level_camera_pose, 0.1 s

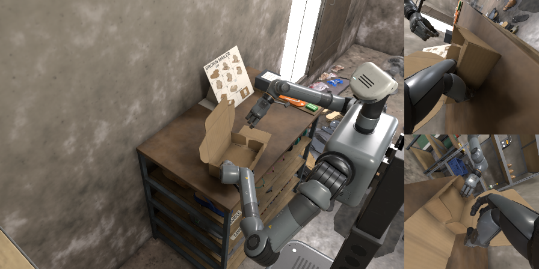R 235 1120 1279, -44 90 2, -48 -22 -85, 17, tips 17 23 108, 26 69 109, 6 44 75, -13 40 67. L 86 1227 1037, -42 87 27, -50 3 -87, 3, tips 14 -42 122, 25 -62 123, 6 -62 123, -14 -62 120. Base. Camera 1249, 0 68 73, 100 0 0
R559780570456590502452478415017t500500500i500500500m500500500r500500500 L522807509458587527450503413003t500500500i500500500m500500500r500500500 B500500500

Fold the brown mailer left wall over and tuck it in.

R558780570456590502451478415017i499499500 L522811509453584527450500413000t506475488i499509497m500507498r500503499
